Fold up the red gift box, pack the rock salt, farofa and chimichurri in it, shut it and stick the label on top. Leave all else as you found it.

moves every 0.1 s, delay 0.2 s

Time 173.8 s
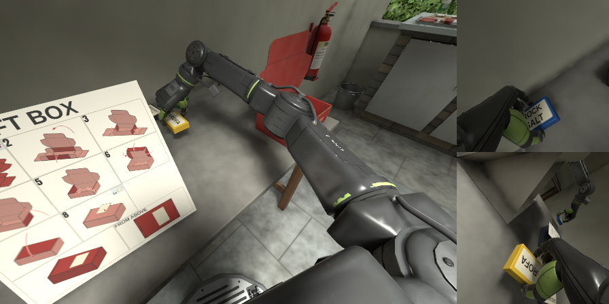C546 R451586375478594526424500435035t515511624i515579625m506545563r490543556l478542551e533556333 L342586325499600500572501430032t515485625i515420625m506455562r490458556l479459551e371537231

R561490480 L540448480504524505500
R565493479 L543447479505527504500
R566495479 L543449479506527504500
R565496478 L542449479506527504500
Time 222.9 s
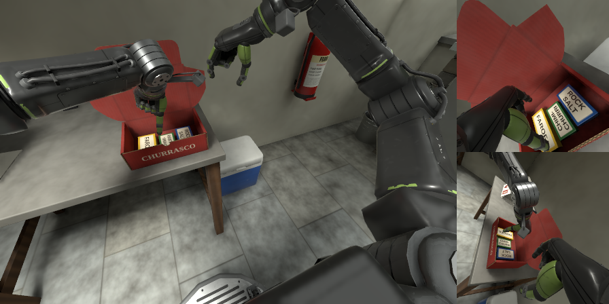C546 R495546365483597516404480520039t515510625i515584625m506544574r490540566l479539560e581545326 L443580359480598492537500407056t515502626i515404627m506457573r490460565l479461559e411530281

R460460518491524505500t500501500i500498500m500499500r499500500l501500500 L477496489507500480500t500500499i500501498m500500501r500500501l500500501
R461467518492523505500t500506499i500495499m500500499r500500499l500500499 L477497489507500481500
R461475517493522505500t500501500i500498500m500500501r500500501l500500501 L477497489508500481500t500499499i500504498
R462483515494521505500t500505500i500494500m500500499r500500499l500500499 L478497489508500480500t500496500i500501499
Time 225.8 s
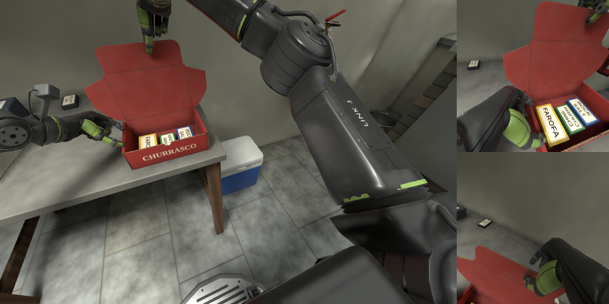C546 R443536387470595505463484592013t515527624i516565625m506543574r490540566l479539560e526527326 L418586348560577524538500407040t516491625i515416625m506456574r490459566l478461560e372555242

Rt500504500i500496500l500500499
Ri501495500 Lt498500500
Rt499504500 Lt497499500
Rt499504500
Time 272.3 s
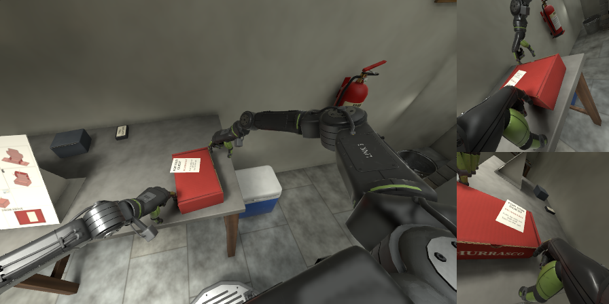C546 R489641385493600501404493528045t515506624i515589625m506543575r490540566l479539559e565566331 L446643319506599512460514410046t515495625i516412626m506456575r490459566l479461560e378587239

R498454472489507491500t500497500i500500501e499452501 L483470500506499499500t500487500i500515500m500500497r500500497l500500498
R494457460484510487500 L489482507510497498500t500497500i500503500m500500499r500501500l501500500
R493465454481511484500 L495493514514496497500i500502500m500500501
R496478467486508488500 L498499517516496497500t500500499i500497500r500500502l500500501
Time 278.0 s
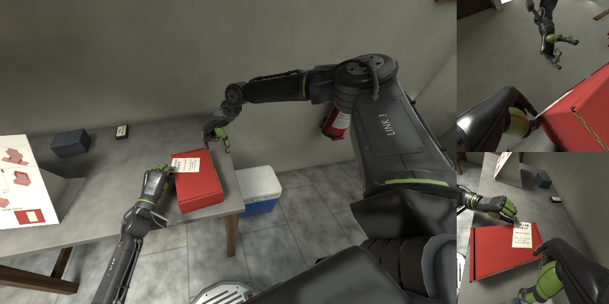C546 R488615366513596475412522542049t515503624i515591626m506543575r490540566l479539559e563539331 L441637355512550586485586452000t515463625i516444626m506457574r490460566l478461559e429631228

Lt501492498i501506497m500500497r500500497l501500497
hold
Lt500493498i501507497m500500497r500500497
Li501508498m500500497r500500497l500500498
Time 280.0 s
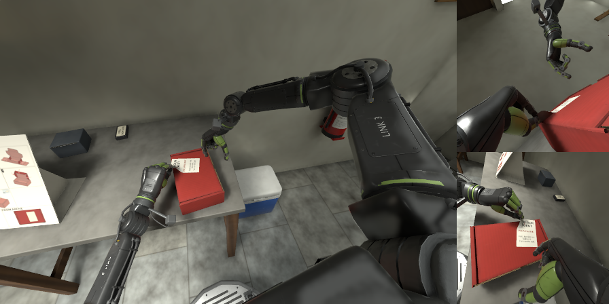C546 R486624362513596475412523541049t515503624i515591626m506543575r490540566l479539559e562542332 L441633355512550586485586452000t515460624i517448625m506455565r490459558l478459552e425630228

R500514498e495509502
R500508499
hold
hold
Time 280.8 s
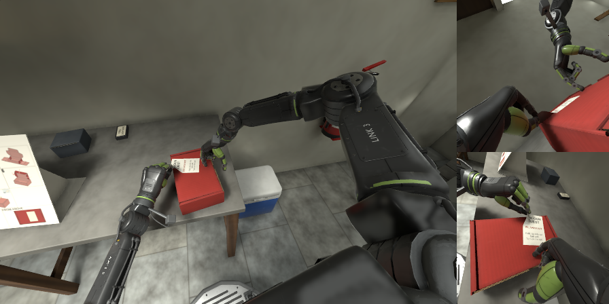C546 R485633360511596476411521541048t515503624i515588626m506543575r490540566l479539559e561548333 L441633355512550586486586452000t515460624i517448625m506455565r490459558l478459552e425630228

hold
Ri499506500
hold
R503507498i498506500
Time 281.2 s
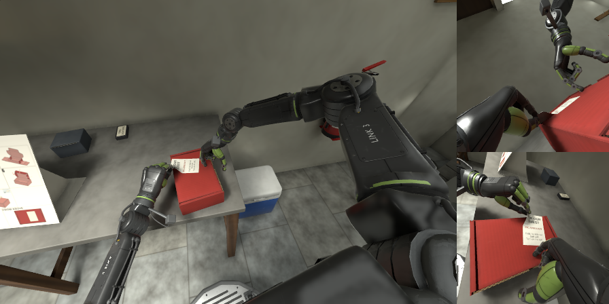C546 R484633360511597476411520541048t515503624i516588625m506543575r490540566l479539559e561548333 L441633355512550586485587452000t515461624i517448625m506455564r490459558l478459552e425630228

R503508498i498507500
hold
hold
Ri498509499
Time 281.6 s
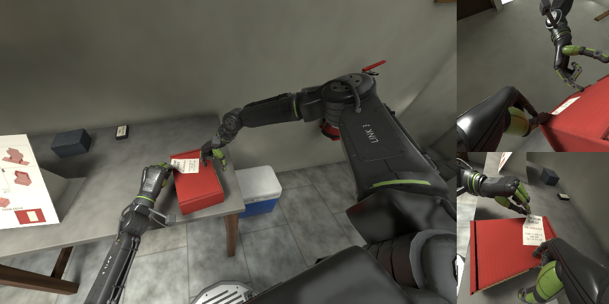C546 R484633360511597476411520541048t515503624i515588626m506543575r490540566l479539559e561548333 L441633355512550586485587452000t515461624i517448625m506455564r490459558l478459552e425630229

hold
Ri498510498 L500499499500500501500
L502498499500499507500
R503509499i498510498 L505497498499498513500
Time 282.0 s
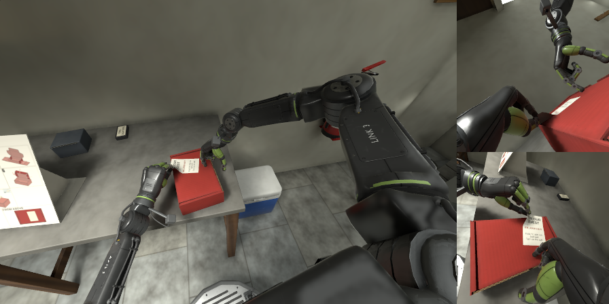C546 R484633360510597477411519541048t515503624i515588626m506543575r490540566l479539559e561549333 L441633356512550586485587452000t515461624i517448625m506455564r490459558l478459552e425630229

Ri498511498 L506497498499498515500t502492498i501505499r500499499
L507497498499498515500
Ri498512498 L507497499499499514500
L507496499499500513500
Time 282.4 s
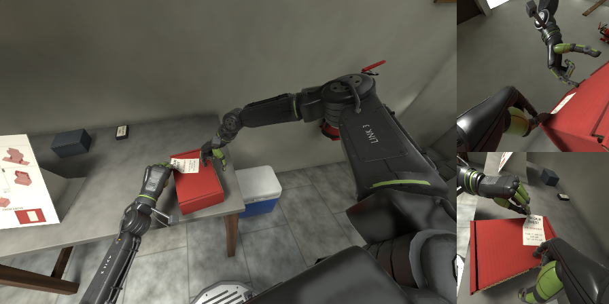C546 R484633360510597476411520541048t515503624i515588625m506543575r490540566l479539559e561549334 L442632355500552586471582450000t514460624i517448625m506455564r490458557l478459552e420628229

Ri498513498 L507496499499501513500
L506497500499500513500e475485510
Ri498514498 L504498499499500508500e482489508
Le493496502
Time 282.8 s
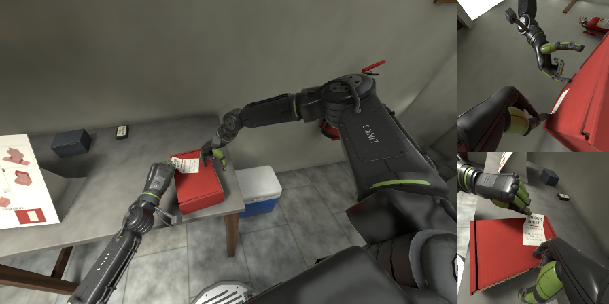C546 R484633360510597476411520541048t515503624i515588625m506543575r490540566l479539559e561549334 L444631355489552585456574449000t515460624i517448626m506455564r490458557l478459552e410624233

L501500499
Ri497515498
L501499499500500501500
L503497499499500505500
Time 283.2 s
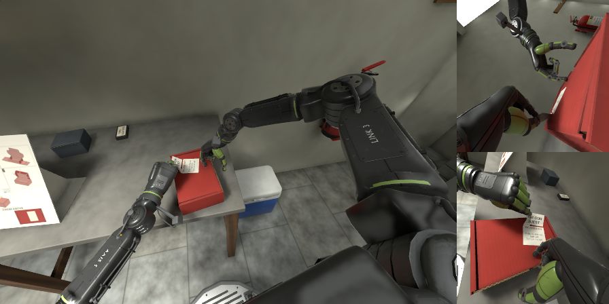C546 R484633360510597476411520541048t515503624i515589625m506543575r490540566l479539559e561549333 L445630355486551585452571449000t515460624i517448626m506455564r490458557l478459552e409623233

Ri498515497 L505495500499500509500
Ri498516497 L506494500499500512500
L506493499499501512500t501491497i501506498
L506492499499501510500
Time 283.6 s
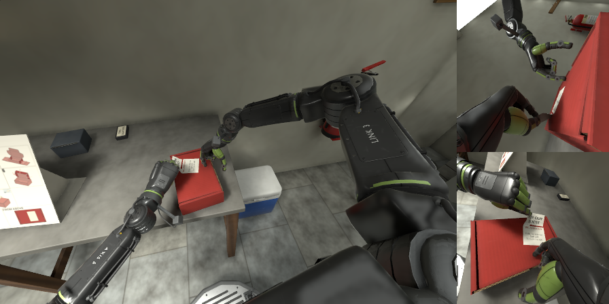C546 R484633360510597476411519541048t515503624i515589626m506543575r490540566l479539559e561549333 L445630355482551584447567448000t516460625i517448626m506455564r490458557l478459552e406620235

Ri497517496 L506490499499500509500
L506489498499500509500
Ri497518496 L505489498500500508500t497489496i500504498
L505489498500500507500
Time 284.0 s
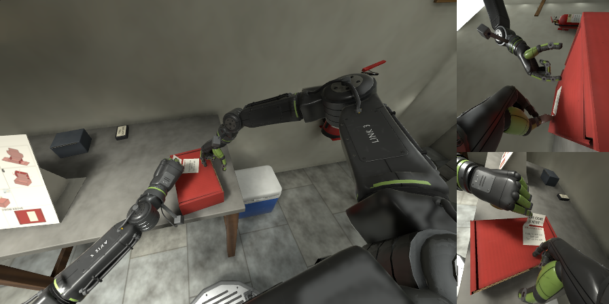C546 R484633360510597476411519541048t515503624i515588626m506543575r490540566l479539559e561549333 L447628355474549583437557447000t518462625i517449625m506455564r490458557l478459552e401615240

Ri497520496 L505489498500501507500t496488496i500503499
L504491498
L502494499500500501500
hold
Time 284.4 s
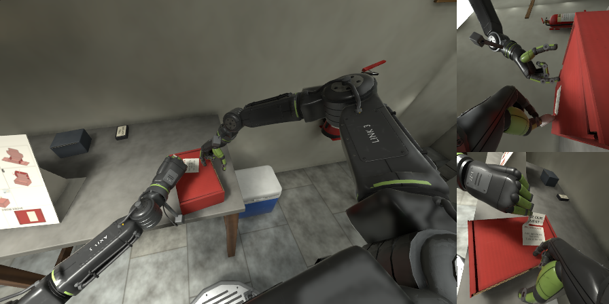C546 R484633360510597477411519541050t515503624i515593625m506543575r490540566l479539559e561549333 L449625355468546583430548447000t518462625i517451625m506455564r490458557l478459552e398611244

Ri497510497
Ri497507498
Ri497504499 L499498498501500498500t498491497i501503499
Ri498501500 L496502498501500495500
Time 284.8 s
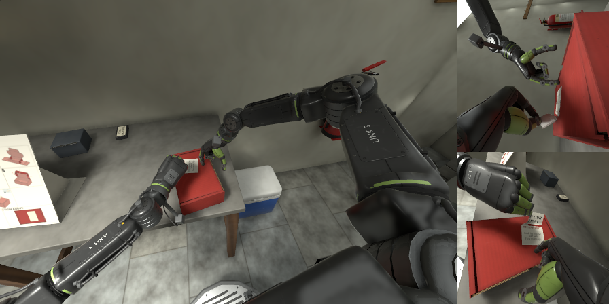C546 R484633361509597477411518541054t515503624i515600624m506543575r490540566l479539559e562549333 L449625355468547582430548446000t518461625i517452624m506455564r490458557l478459552e398611244

Ri498499500 L494504498501500493500
Ri498495501 L493506498501500493500
Ri498493501 L493508499501500493500i500505498
R504507498i498491502 L494507500501500492500
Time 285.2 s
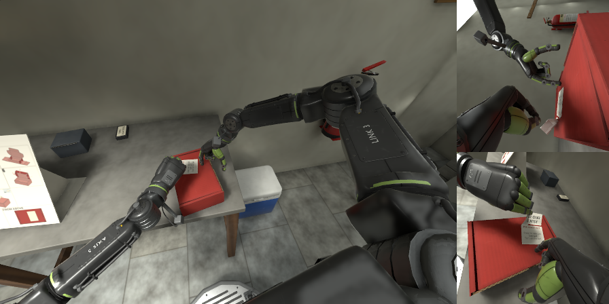C546 R484633360510597477411519541055t515503624i515602623m506543575r490540566l479539559e561549333 L448626354472548583434554447000t516460625i518450625m506455564r490458557l478459552e399614241

R505503498i498489502 L494507499500500491500
R505499497498500496500i499488502 L495506499500500491500
R504496495498499497500i499486502 L497503499501500494500t500495499i501503499m500500501r500500501l500500501
R500493490499498499500i501490501 Lm500500502r500500502l501500502
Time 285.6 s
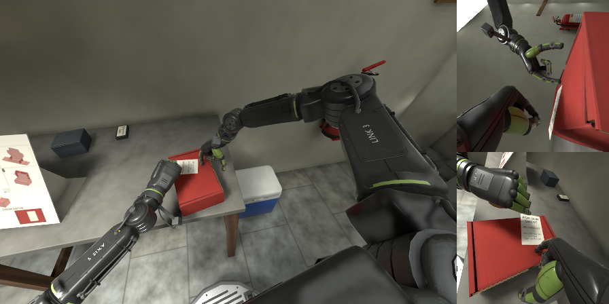C546 R484633360511597476411520541053t515503624i513598624m506543575r490540566l479539559e562548333 L445629354478550584441562447000t516460625i517449625m506455564r490458557l478459552e403618236

R495493482500495501500i501496500 L500499498500500499500m500501503r500501502
R492496475501492502500i501502500 Lt499495498r500501502l501501502
R492499475501491502500i501504500
R493501479501493502500i501504500e498497500
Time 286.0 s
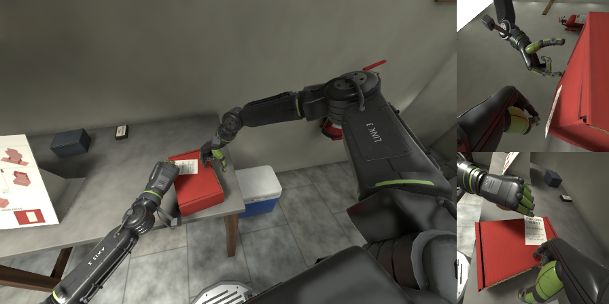C546 R484632354512596476409520535047t515503624i514586626m506543575r490540566l479539559e562547332 L445630353480551584444564448000t516460625i517448625m506456567r490458559l479459554e403619234

R496505487500496501500
R498508494 Lt500496498i500503499
R500510498
R501511498500500500500
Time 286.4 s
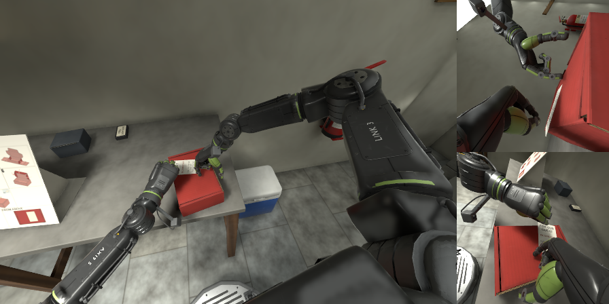C546 R481633348512597478405518527049t515503624i515590626m506543575r490540566l479539559e562547333 L445630353480551584444564448000t516460624i517448625m506456567r490459560l479460555e404619234

R503512498
Ri500505500 Lm500500501
hold
Ri500507499
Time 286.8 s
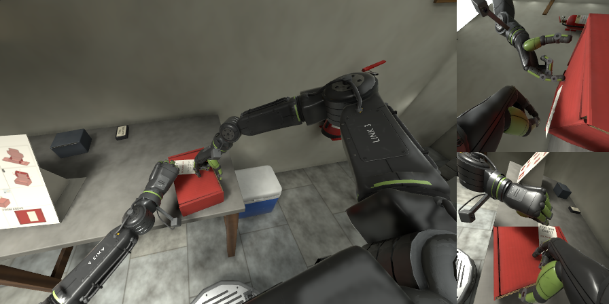C546 R480634349509598480405514528047t515503624i515587626m506543575r490540566l479539559e562548333 L445630354480551584444564448000t516460624i517448625m506456567r490459560l479460555e403619235

Ri499508499
Ri499509499
hold
Ri499510499 L500500501
hold
Ri499511499
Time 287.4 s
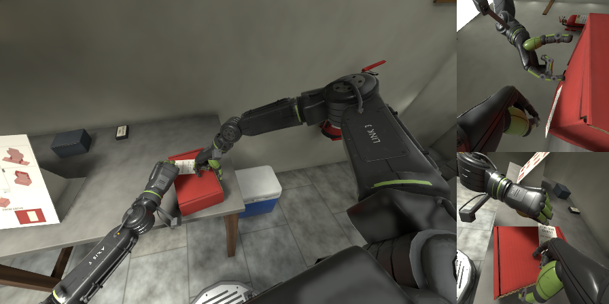C546 R480634349508598480405514528048t515503624i515587625m506543575r490540566l479539559e562549333 L445630354480551584444564448000t516460624i517448625m506456568r490459560l479460555e403619235

hold
Ri499512499
L498499499500499496500t500497499i501502499r500500501e501502497
Ri499513499 L493499496501497489500t499500499i500498500m500500503r500500502l500500502e508508489
L490499494501496484500t499505500i499493501m500500505r500501505l500500503
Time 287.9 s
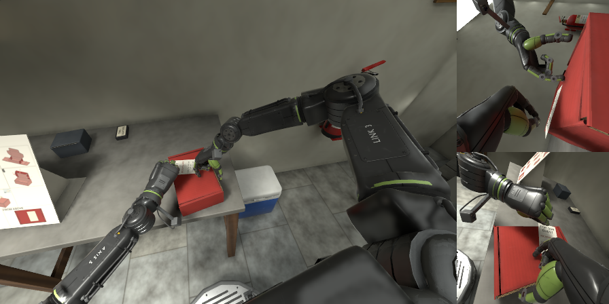C546 R480634349508598480405514528048t515502624i515588625m506543575r490540566l479539559e562549333 L445630354480551584444564448000t516460624i517448625m506456568r490459560l479460555e403619235

Ri499513499 L489499493501495483500t499506500i499492500m500500505r500501505l500500503
Ri499514498 L489499493501495483500t500507500i499492500r500501503
Ri499514498 L489500493501495483500t500504500r500500501l500500502
Ri499514498 L489502494501496484500t500504500i499496500
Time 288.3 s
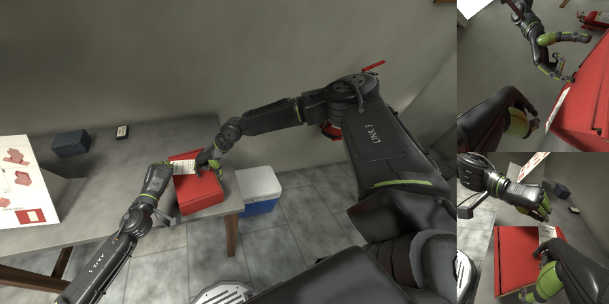C546 R480634349508598480405513528048t515502624i515588626m506543575r490540566l479539559e562549333 L441630352486553584461575446000t515464624i516443626m506457573r490460565l479460557e408624230

Ri499515498 L490504496501497485500
Ri499515497 L492510498499500488500t500503500i499497500l501501501
L495516500498504492500
Ri499515496 L498516504498505495500i499497500
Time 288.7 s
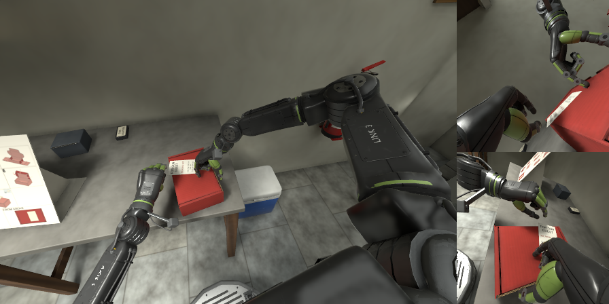C546 R480634349508598480405513528049t515502624i515589627m506543575r490540566l479539559e562549334 L437631349496555584485583445008t515469624i515437625m506456574r490460566l478460559e418629223

L502511508499504497500i500498500
Ri499515497 L506505511
Ri499516497 L508501512
L507497510498500501500
